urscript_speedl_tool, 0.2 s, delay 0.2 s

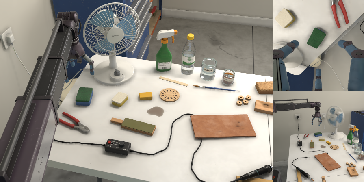R -275 830 1116, 0 100 0, -100 0 8, 116, tips 0 -66 146, 57 33 147, -57 33 146. Camera 1728, -1 65 76, 100 2 0

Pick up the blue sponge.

speedl(in_tool([0.000, 0.001, 0.100, 0.00, 0.00, 0.00]), a=5)
rq_move(47)
set_thumb([0.000, 0.000, 0.000])
set_index([0.000, 0.000, 0.000])
set_middle([0.000, 0.000, 0.000])
